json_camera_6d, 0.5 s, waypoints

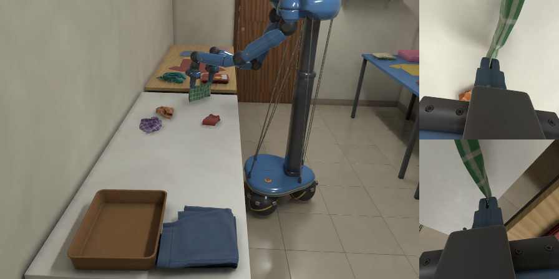R 6 -448 2668, -13 83 55, -75 -44 50, 2. L -124 -382 2535, -13 83 54, 75 44 -49, 2. Base. Camera 950, 2 -89 -45
{"right": {"position": [0.006, -0.448, 2.668], "rotation": [-0.654, 0.342, -0.675, -0.746, -0.445, 0.496], "gripper": 0.002}, "left": {"position": [-0.124, -0.382, 2.535], "rotation": [0.650, -0.340, 0.680, 0.748, 0.445, -0.492], "gripper": 0.002}, "base": [0.000, 0.000, 0.000]}

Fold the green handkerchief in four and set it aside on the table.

{"right": {"position": [0.014, -0.451, 2.669], "rotation": [-0.728, 0.303, -0.615, -0.673, -0.486, 0.557], "gripper": 0.001}, "left": {"position": [-0.134, -0.389, 2.542], "rotation": [0.726, -0.298, 0.620, 0.673, 0.492, -0.552], "gripper": 0.004}, "base": [0.000, 0.000, 0.000]}
